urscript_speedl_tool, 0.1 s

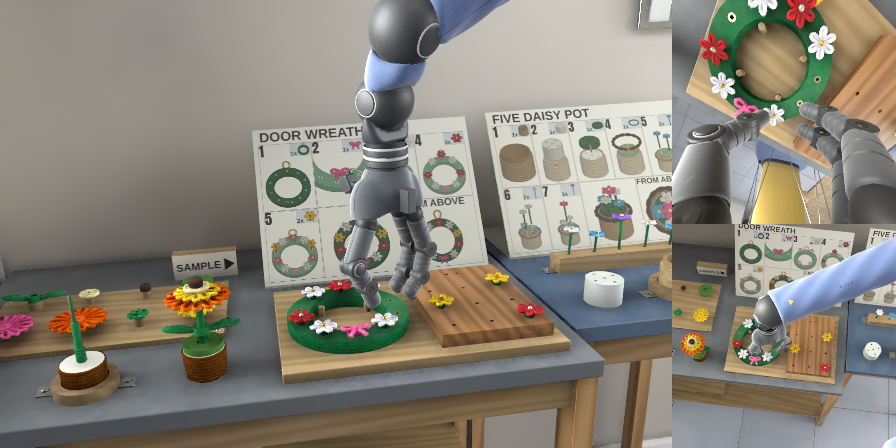R 58 353 801, 0 100 1, 79 0 61, 37, tips 0 -30 176, 15 29 178, -15 29 178. Camera 442, -1 30 95, 100 5 0

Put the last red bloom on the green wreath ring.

speedl(in_tool([-0.128, 0.177, -0.002, 0.01, -0.03, 0.55]), a=5)
rq_move(193)
set_thumb([0.000, 0.000, 0.000])
set_index([0.000, 0.000, 0.000])
set_middle([0.000, 0.000, 0.000])
